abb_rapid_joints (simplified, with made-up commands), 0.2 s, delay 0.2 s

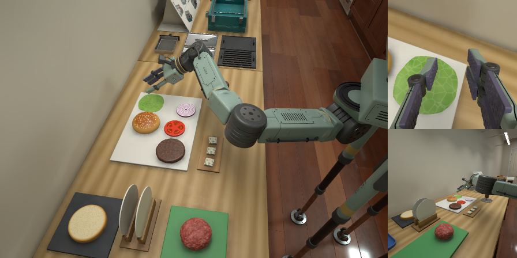R joints -46 103 89 97 131 78 -95, 929 45 79, 75 33 -58, 52 -84 19, 41. Torso joints 566. Base. Camera 422 703 729, 29 -60 -75, -91 -42 -1
MoveAbsJ [-45.6,103.0,88.6,97.3,130.7,78.2,-95.1], v10, fine, tool0;
g_MoveTo 41.0;
Set_torso [565.7];
Set_base [0.0,0.0,0.0];

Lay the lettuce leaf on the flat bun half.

MoveAbsJ [-45.5,102.9,88.6,97.4,130.7,78.0,-94.8], v10, fine, tool0;
